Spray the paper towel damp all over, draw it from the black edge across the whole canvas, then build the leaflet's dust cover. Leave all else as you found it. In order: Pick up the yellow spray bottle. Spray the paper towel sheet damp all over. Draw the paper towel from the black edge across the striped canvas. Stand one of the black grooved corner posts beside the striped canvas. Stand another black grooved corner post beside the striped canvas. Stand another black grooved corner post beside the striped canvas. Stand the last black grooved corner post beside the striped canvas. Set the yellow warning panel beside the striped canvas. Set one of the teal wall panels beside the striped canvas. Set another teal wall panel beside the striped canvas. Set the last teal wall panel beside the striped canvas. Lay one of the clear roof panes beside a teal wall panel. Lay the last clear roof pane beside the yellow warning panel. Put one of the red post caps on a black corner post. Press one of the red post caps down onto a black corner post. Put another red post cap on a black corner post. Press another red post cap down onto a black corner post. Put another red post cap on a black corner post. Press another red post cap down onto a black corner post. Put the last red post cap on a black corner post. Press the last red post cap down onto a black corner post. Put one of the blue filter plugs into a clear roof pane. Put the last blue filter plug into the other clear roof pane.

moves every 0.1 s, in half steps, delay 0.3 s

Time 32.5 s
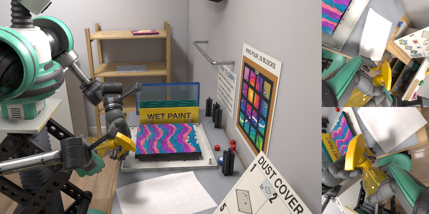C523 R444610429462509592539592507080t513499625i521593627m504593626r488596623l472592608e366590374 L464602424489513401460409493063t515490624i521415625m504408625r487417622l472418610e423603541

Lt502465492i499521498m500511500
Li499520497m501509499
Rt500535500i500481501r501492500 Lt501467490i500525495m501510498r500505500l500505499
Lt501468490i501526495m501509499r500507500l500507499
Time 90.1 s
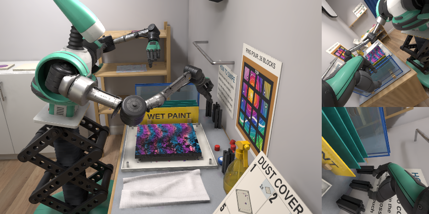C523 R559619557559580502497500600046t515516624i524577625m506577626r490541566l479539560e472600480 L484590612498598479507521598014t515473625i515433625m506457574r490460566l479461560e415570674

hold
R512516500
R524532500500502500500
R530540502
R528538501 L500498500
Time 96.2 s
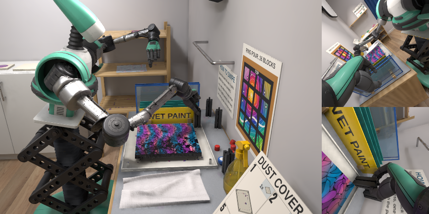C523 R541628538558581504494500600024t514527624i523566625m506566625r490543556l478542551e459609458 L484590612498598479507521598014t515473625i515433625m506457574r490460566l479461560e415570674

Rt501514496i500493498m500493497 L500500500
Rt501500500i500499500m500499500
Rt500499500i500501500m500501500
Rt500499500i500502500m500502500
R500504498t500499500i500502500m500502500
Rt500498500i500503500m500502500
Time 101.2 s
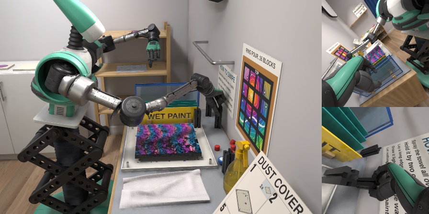C523 R567629540544589485532499595031t515523624i524569625m506569626r490541566l479539560e472601480 L484590613498598479507521598014t515473625i515433625m506457574r490460566l479461560e415570674

Rt501511497i499495498m500496497r500500499l500500499
Rt502523494i498491497m500491496r500500497l501500497
Rt503529490i498487496m499487494
Rr500500497l501501497
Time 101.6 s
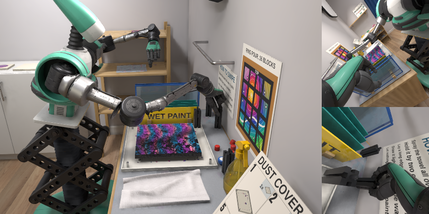C523 R567629540544589485532499595027t515524625i524566626m506566626r490541566l479539560e472601480 L484590613498598479507521598014t515473625i515433625m506457574r490460566l479461560e415570674

Rt502528490i498485495m499485494r500500497l501500497
Rl500500498
Rr500500497l500500498
hold
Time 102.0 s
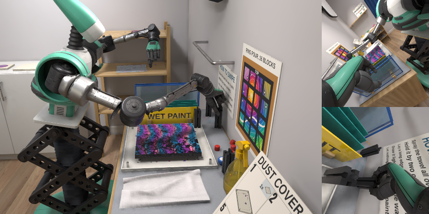C523 R567629540544589485532500595024t515527624i524566625m506566625r490540561l479539555e472601480 L484590613498598479507521598014t515473625i515433625m506457574r490460566l479461560e415570674

R496496497r500501497l500501498
R485480481500498500500
R473462458500494500500
R469464427500490500500m500486495r500501498l500501499
R468478398500486500500
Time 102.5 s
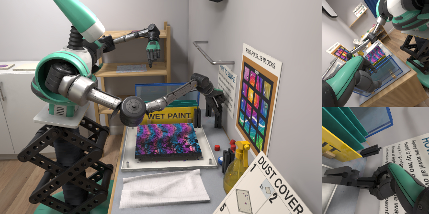C523 R566628539544589486532500595024t515527624i523566625m506566625r490541558l479540553e472601478 L484590613498598479507521598014t515473625i515433625m506457574r490460566l479461560e415570674

R471486383500484502500
R471486381500484502500r499501499l500501499e462494420
R469486382500484502500e461490426
R469486382500484502500e459490434
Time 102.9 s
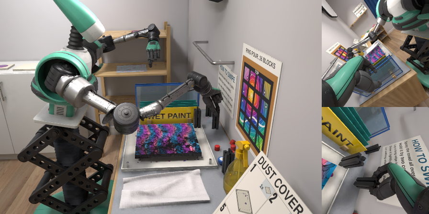C523 R560623524546588489525500597024t515527624i524566625m506566625r490542556l478541552e468602467 L484590613498598479507521597014t515473625i515433625m506457574r490460566l479461560e415570674

R469486382500484502500e460490440
R471486383500484502500e461486446
R471486383500484502500
R471486383502486502500
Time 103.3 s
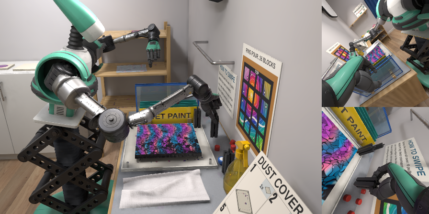C523 R554620499546589494513500599024t515527624i524566625m506566625r490543556l478542551e459601451 L484590613498598479507521597014t515473625i515433625m506457574r490460566l479461560e414570674

R470488385502486502500
R473492393500486502500
R481506425498490502500
R490520457500494500500
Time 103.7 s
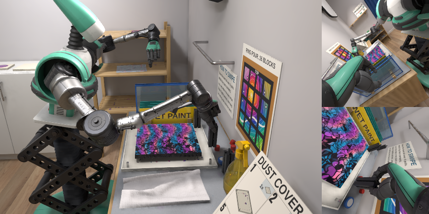C523 R548617475546589499502500600024t515527624i524566625m506566625r490543556l478542551e451598441 L484590612498598479507521598014t515473625i515433625m506457574r490460566l479461560e414570674

R495522481
R498512491
R499504496498500502500
hold
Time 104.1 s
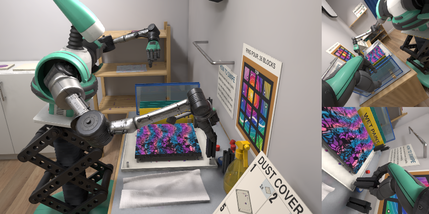C523 R544619462546589502495500600024t515527624i524566625m506566625r490543556l478542551e448596437 L484590612498598479507521598014t515473625i515433625m506457574r490460566l479461560e414570674

R500500500
hold
hold
hold
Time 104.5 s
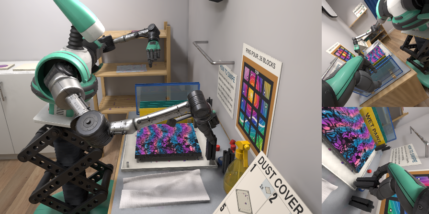C523 R544620461545589502495501600024t515527624i524566625m506566625r490543556l478542551e447597437 L484590612498598479507521598014t515473625i515433625m506457574r490460566l479461560e415570674

hold
R498502502502502498500
R498506502503502496500
R500508500
R500508500
R500510502
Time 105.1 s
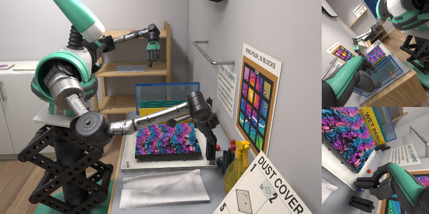C523 R544621461546589502496500600024t515527624i524566625m506566625r490543556l478542551e447597436 L484590613498598479507521598014t515473625i515433625m506457574r490460566l479461560e415570674

R500510500
R500508500
R498508500
R498510500
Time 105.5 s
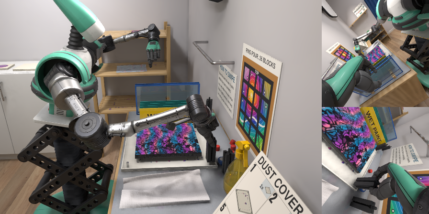C523 R544623461546589502496500600024t515527624i524566625m506566626r490543556l478542551e446598436 L484590612498598479507521598014t515473625i515433625m506457574r490460566l479461560e415570674

R498510500
R500510502
R500508502
R500508500
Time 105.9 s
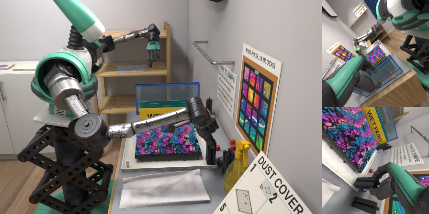C523 R544625461546589502496500600024t515527624i524566625m506566626r490543556l478542551e445599436 L484590612498598479507521598014t515473625i515433625m506457574r490460566l479461560e415570674

R500508500
hold
hold
R500500500
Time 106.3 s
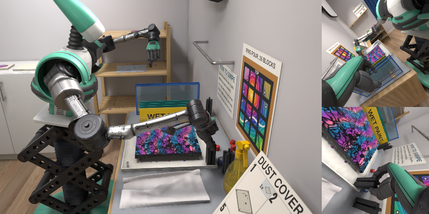C523 R544627461547588502496500600024t515527624i524566625m506566626r490543556l478542551e445600436 L484589612498598479507521598014t515473625i515433625m506457574r490460566l479461560e415570674

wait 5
Rt501514496i499493498m500492497
Rt501500500i500499500m500499500
Rt500499500i500501500m500501500
Rt500499500i500502500m500502500
Rt500499500i500503500m500503500
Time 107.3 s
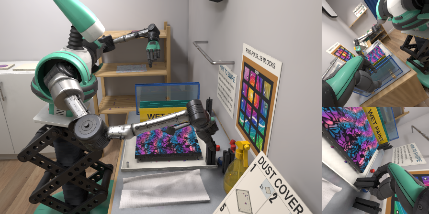C523 R544627461546589502496500600024t514526624i524566625m506566626r490543556l478542551e445599436 L484590612498598479507521598014t515473625i515433625m506457574r490460566l479461560e415570674

Rt500498500i500503500m500503500
Rt500493500i500508500m500508500r500500503l501498502
Rt500494500i500506500r500499504l500499503
Rt501496500m500504500r500498507l501498505
Rr500499504l500499503
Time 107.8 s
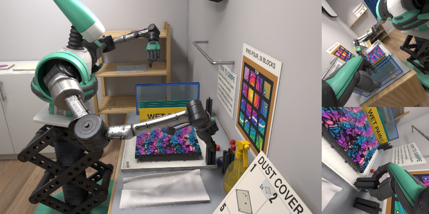C523 R544627461546589502496500600031t514523624i524569625m506569626r490543556l478542551e445600436 L484590612498598479507521598014t515473625i515433625m506457574r490460566l479461560e415570674

Rr500500504l501498503
Rr500500502l501499503
Rt500501500r500500502
Rr500500502
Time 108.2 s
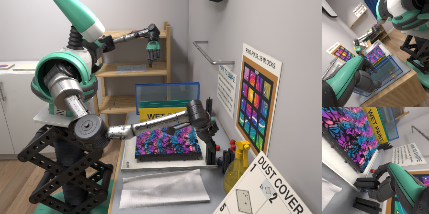C523 R544627461546589502496500600042t515518624i524575625m506575626r490541562l478540556e445600436 L484590612498598479507521598014t515473625i515433625m506457574r490460566l479461560e414570674

Rl500500501
R500484500t500498500i500503500m500502500
R500456500r500499501
R503432519504508501500i500502500
R507428550509522506500
R512442579517536509500
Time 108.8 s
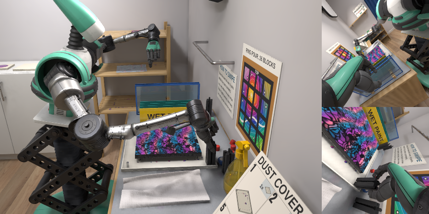C523 R544625461546589502496499600044t515518624i524576625m507576626r490541565l478539559e446598436 L484590612498598479507521598014t515473625i515433625m506457574r490460566l479461560e415570674

R516464603522544512500
R518484613524550513500
R519492615524552513500
R519496617524552513500
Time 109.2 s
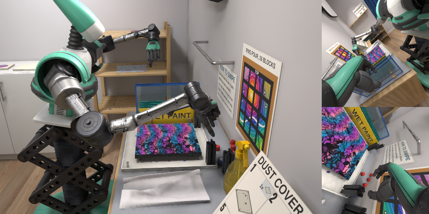C523 R546612473543590501515491598046t515516624i524577625m507577626r490540566l478539559e448598438 L484590613498598479507521598014t515473625i515433625m506457574r490460566l479461560e415570674

R519496617526552513500
R519498617526552513500
R519498615524550513500
R519498615524552513500
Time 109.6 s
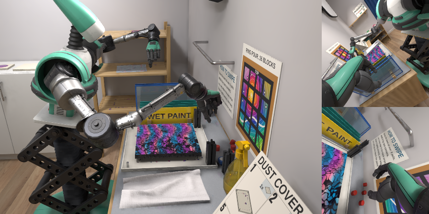C523 R549611494535594503547480586046t515516624i524577625m507577626r490540566l478539559e452601443 L484590612498598479507521598014t515473625i515433625m506457574r490460566l479461560e415570674

R519500615524552513500
R517502617524552513500
R517500615524552513500
R517500615524552513500
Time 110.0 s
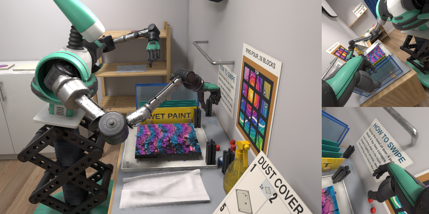C523 R553610522527596510579472554046t515516624i524577625m507577626r490540566l478539559e462606459 L484590612498598479507521598014t515473625i515433625m506457574r490460566l479461560e415570674

R519504615522552514500e532490614
R518510613522552514500e525482617
R517516609522550512500e515478615
R512520592519542510500e509476597
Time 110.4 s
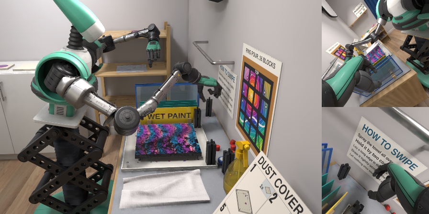C523 R557610543523596517594473522046t515516624i524577625m507577626r490540566l478539559e468607476 L484590612498598479507521598014t515473625i515433625m506457574r490460566l479461560e415570674

R508520565511530506500e507474562
R506514536507518505500e508476532
R505508517506510503500e506482513
R502504509502506500500e503486505
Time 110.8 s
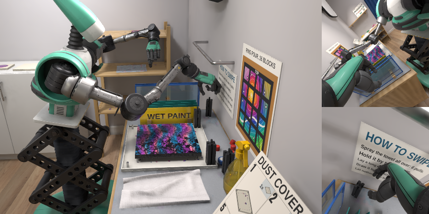C523 R560613566522594525597482485046t515516624i524577625m507577626r490540566l478539559e472603498 L484590613498598479507521598014t515473625i515433625m506457574r490460566l479461560e415570674

R499502504e504488499
Re505494497
R500500500
hold
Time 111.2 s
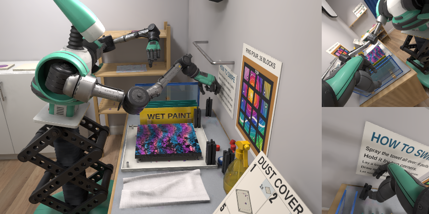C523 R562615571522594526596485475046t515516624i524577625m507577626r490540566l478539559e473598503 L484589612498598479507521598014t515473625i515433625m506457574r490460566l479461560e414570674

R500498500502500500500
hold
hold
R501520504e502496498
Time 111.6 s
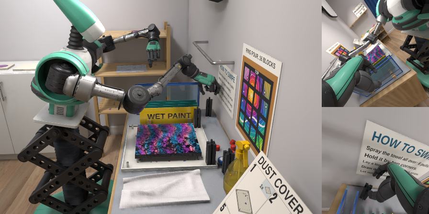C523 R562616572522594526596484475046t515516624i524577625m507577626r490540566l478539559e473598502 L484590613498598479507521598014t515473625i515433625m506457574r490460566l479461560e415570674

R503542507500502502500e502494498
R503550507e502496498
R503546507e502498498
R503538505
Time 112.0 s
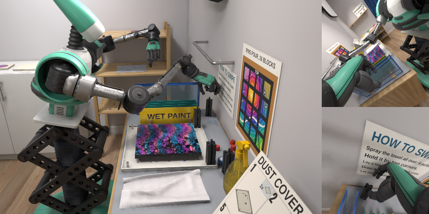C523 R562617572522594527596485475046t515516624i524577625m507577626r490540566l478539559e473598502 L484589613498598479507521598014t515473625i515433625m506457574r490460566l479461560e414570674

R504530503
hold
R500506500
hold
